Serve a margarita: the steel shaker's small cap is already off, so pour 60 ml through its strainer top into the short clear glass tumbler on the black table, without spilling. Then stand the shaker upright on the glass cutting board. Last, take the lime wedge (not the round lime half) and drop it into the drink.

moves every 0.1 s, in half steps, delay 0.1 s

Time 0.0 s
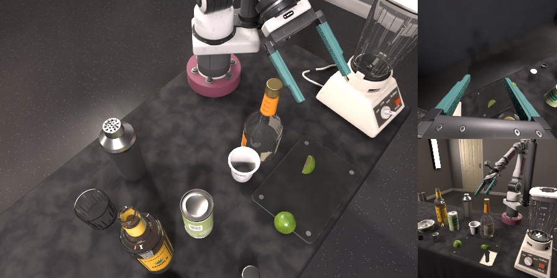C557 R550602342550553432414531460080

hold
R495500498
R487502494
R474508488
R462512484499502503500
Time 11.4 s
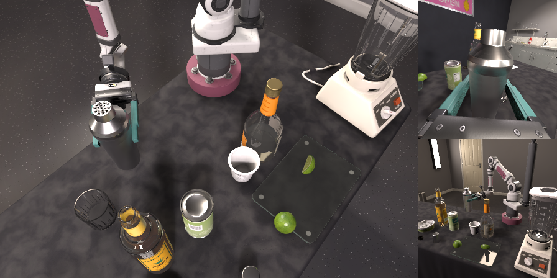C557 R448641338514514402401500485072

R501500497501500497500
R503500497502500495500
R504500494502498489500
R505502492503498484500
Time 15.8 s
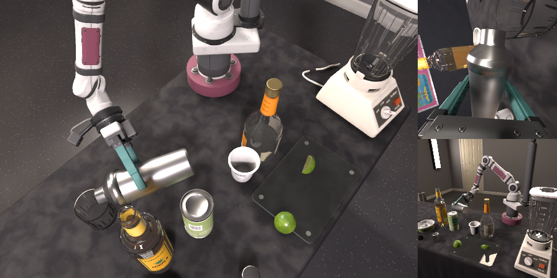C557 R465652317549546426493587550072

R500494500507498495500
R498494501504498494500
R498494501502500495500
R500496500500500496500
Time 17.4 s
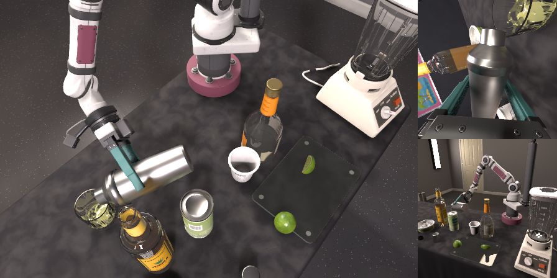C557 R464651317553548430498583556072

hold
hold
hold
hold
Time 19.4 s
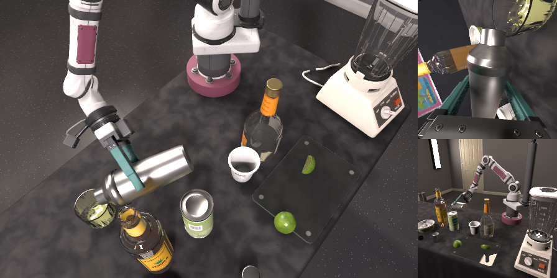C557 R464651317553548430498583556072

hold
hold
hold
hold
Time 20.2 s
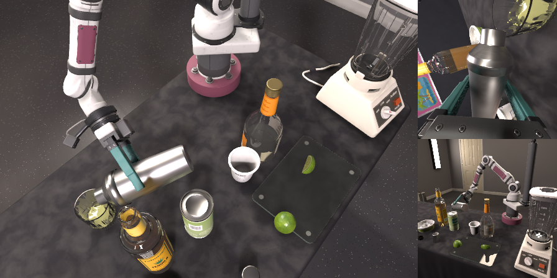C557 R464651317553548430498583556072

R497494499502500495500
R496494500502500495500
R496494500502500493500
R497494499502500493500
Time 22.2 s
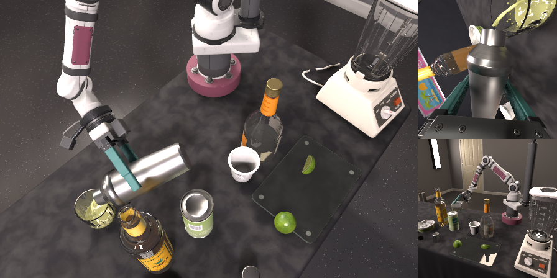C557 R464649317556546431504581558072

hold
hold
hold
hold
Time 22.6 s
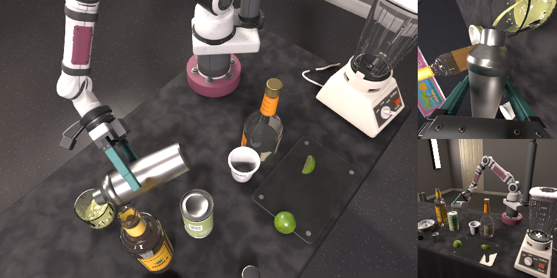C557 R464649317556546431504581558072

hold
hold
hold
hold
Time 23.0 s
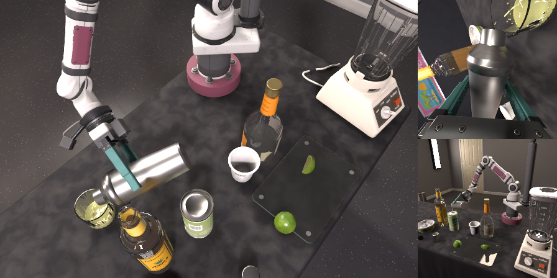C557 R464649317556546431504581558072

hold
hold
hold
hold
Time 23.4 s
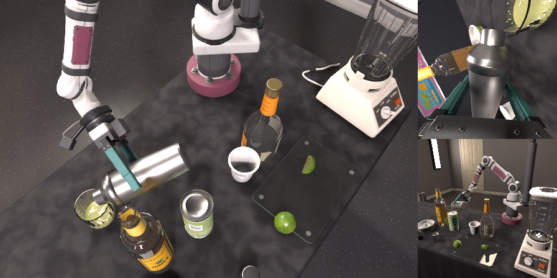C557 R464649317556546431504581558072

hold
hold
hold
hold
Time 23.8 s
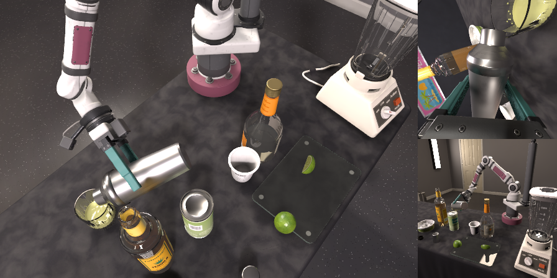C557 R464649317556546431504581558072

hold
R498498501499500498500
R497496499500500496500
R497496499502500495500
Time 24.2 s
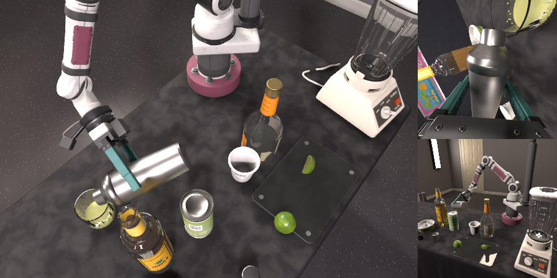C557 R464649317556546431504581558072

R497496499502500495500
R497494499500500496500
R497494499500500496500
hold
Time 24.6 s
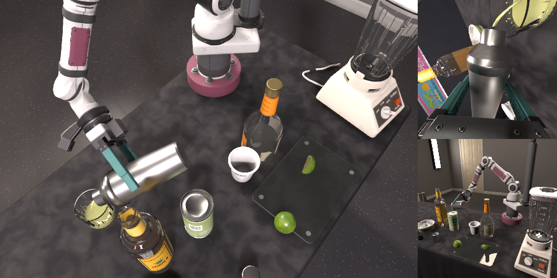C557 R463649316558545432507580559072

R498498501
hold
hold
hold
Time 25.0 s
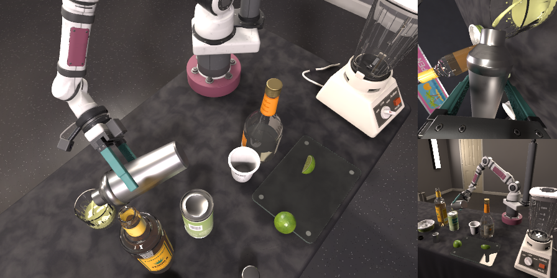C557 R463648316558544432508580559072

hold
hold
hold
hold
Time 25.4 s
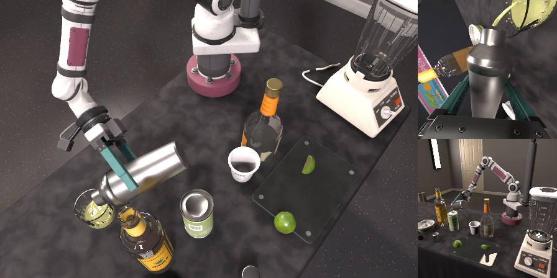C557 R463648316558544432508580559072

hold
hold
hold
hold
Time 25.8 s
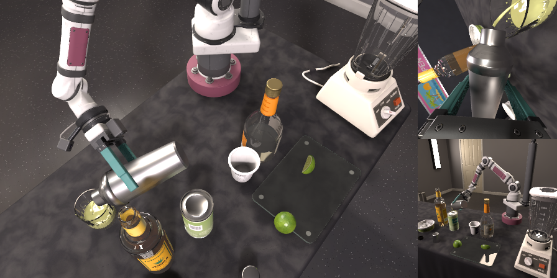C557 R463648316558544432508580559072

hold
hold
R503502501499500503500
R503506501496500508500
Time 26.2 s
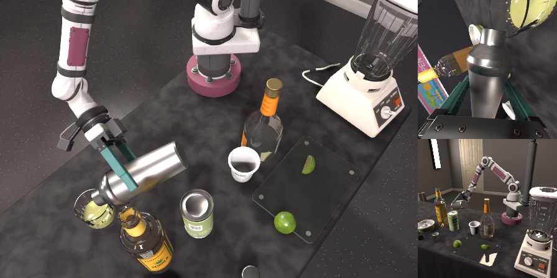C557 R463648316558544432508580559072

R505510502493500515500
R507512502489502521500
R507514502482502521500
R507512502477502519500
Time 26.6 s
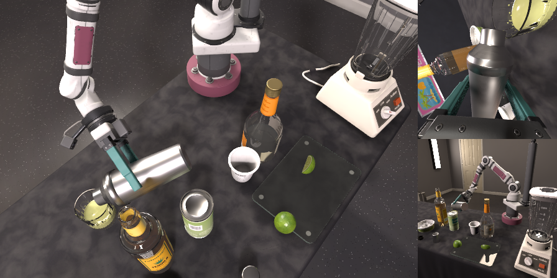C557 R464650317553546429500584555072

R504508500472502517500
R502504499469502514500
R499502498466500511500
R497500499466500511500
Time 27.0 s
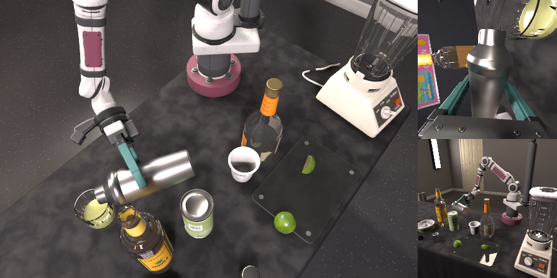C557 R465652317546538420490592538072

R497496499466500511500
R500492500466498511500
R505484502467496510500
R513472506471494513500
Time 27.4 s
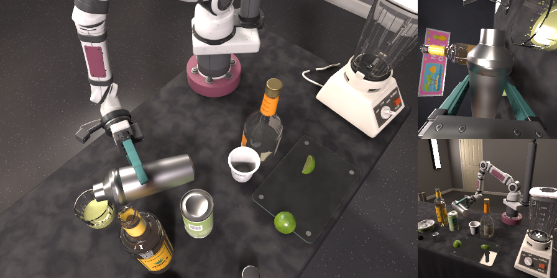C557 R465651316545518412481598510072

R528454511476492517500
R542440515483492519500
R557430511486492520500
R570426504489494523500
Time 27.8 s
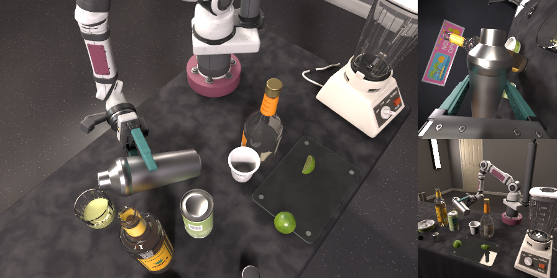C557 R470643318547511412470595496072

R577428489492496524500
R581434477492498524500
R582440463489502523500
R582444455489506523500
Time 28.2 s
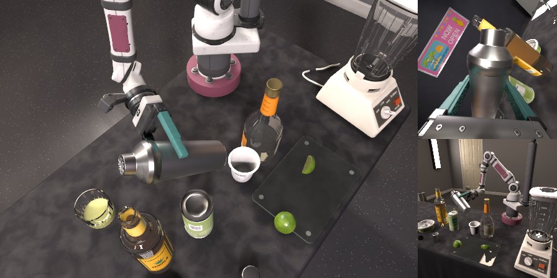C557 R485629316546514412453588489072

R583448453491508522500
R585450452492510524500
R588450455492512524500
R589450463491514522500
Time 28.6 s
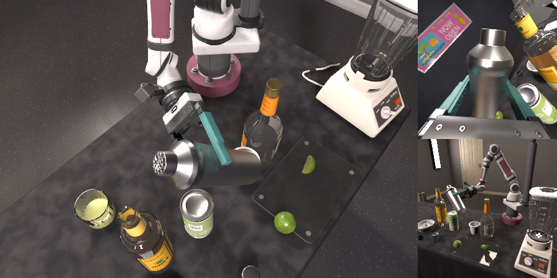C557 R502618307538516409437577487072

R591452471491512522500
R594452478492510524500
R600456487494508524500
R604464494496508525500
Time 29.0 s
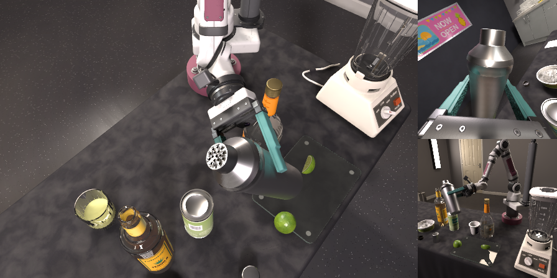C557 R524607300524516404421561490072

R604478500496506525500
R600492506494506525500
R593512510495506527500
R584534514498508529500
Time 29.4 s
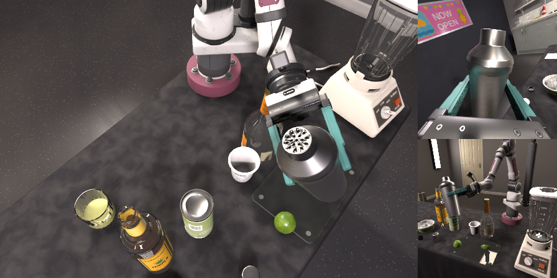C557 R542604300516517403412547493072

R569558519498510529500
R553574523498510529500
R538588529498508529500
R528598530498506529500
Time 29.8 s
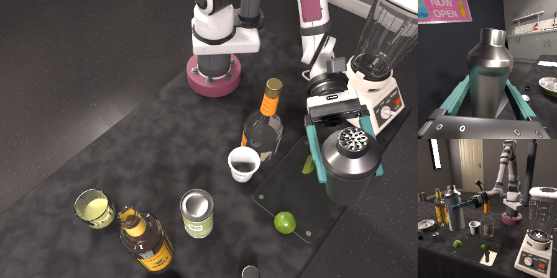C557 R557614304505517402404526500072

R516602532497502527500
R510600533498500524500
R506590528499498520500
R502580523499498515500
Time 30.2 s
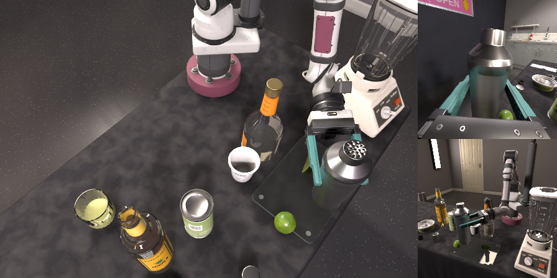C557 R561635310499514401400507502072

R499564515499498509500
R500546506
R501530502
R501520502503500501500
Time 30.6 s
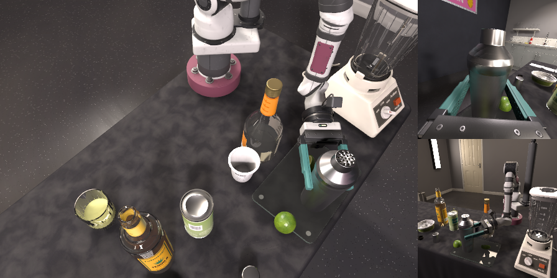C557 R561649313499513401400499501072

R500510500
R500506500
R500506500500500500500
hold
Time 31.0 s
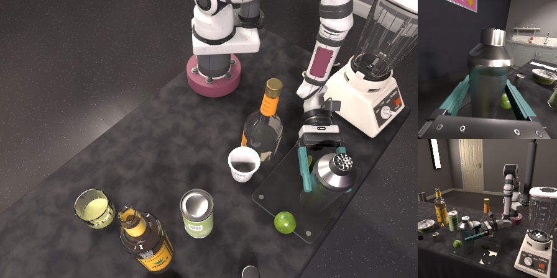C557 R561652314499514401400499501072

hold
R500500500500500500500
hold
hold
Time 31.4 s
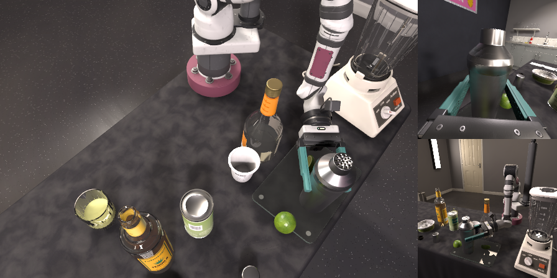C557 R561652314499513401400499501072

hold
hold
hold
hold
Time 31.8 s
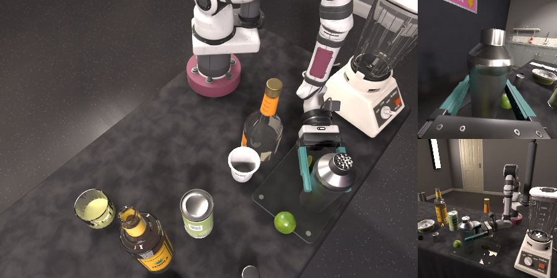C557 R561652314499513401400499501072

hold
R500500500500500500510
hold
hold
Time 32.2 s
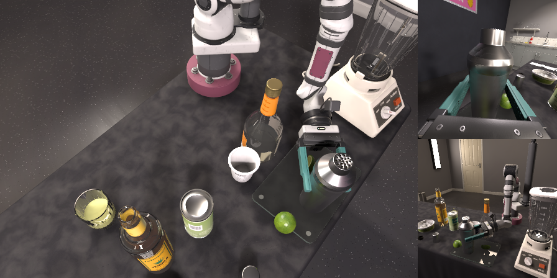C557 R561652314499513401400499501072

hold
hold
R500500504
R499502509501500502500
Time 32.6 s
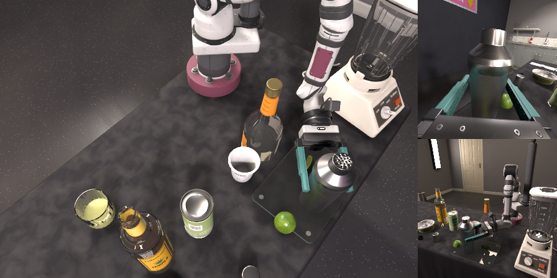C557 R561652314499513401400499501080

R500500517
R500494528
R502484540502500499500
R503478548504500499500
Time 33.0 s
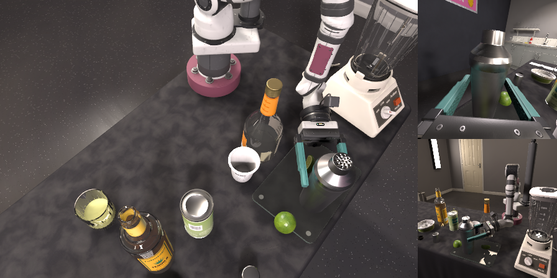C557 R561651319499513401400499501080

R503476550507500495500
R504478545510498492500
R506484540515496488500
R510492533522494485500
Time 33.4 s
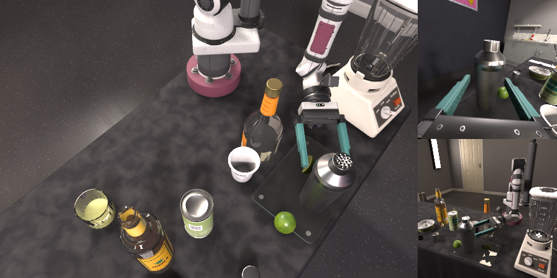C557 R562647327501518402400502500080

R515502529528494483500
R516508526532492482500
R518512525532490482500
R520514525532490482500
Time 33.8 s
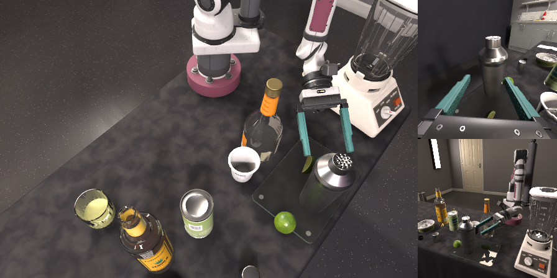C557 R565647334509535407401514496080

R523516521534492483500
R524518519534492483466
R524520513534490483500
R524522508534490483500
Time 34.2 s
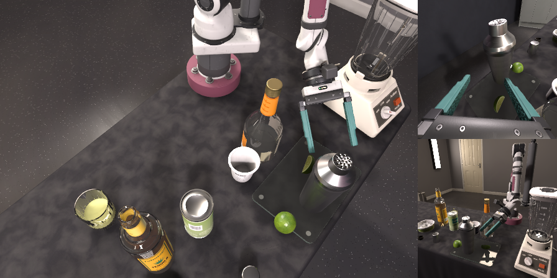C557 R570650339521556420404529495080

R525520506536492482500
R525520506536494482500
R521520505537494484500
R518516508538496488500
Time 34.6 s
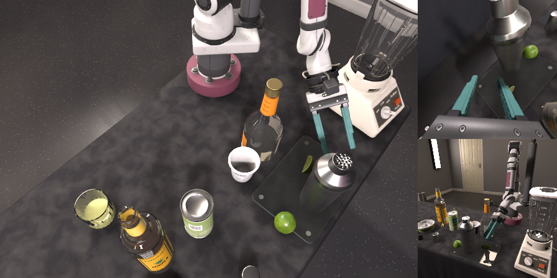C557 R575654340532570436408540498046

R511514513538498493500
R506512517535498498500
R495512517532502505500
R492512518528506513500
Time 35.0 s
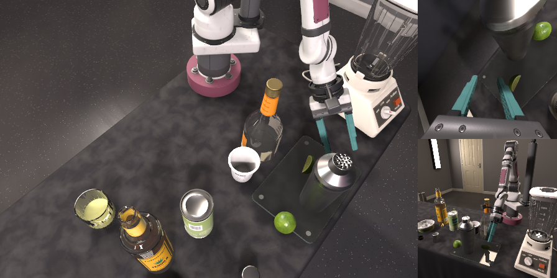C557 R577657342537582456411545508046

R489512517523510517500
R484514510517514524500
R477516502508518529500
R473516497501522532500
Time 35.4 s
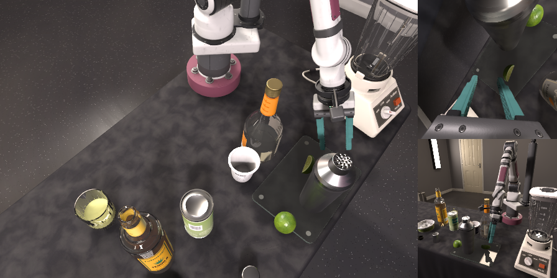C557 R575660345524592470407531521046

R470516498497522533500
R470514500493522532500
R474512503491518529500
R478508504491514522500
